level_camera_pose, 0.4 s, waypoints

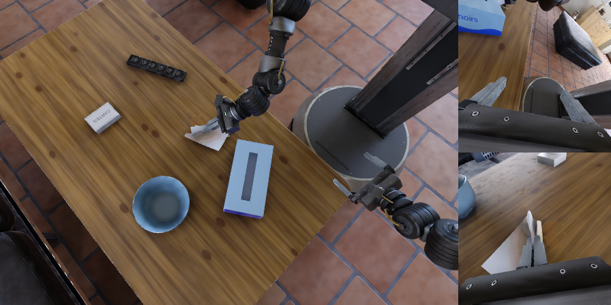R -63 827 384, -76 63 -16, -22 -1 98, 2. L 391 740 208, -34 55 76, 72 -37 59, 110. Camera 1308, 2 94 33, 100 -2 0
R484707346424563484478499598002 L598685302466555576572463559110

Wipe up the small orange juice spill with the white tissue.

R472707357425564483478500598000
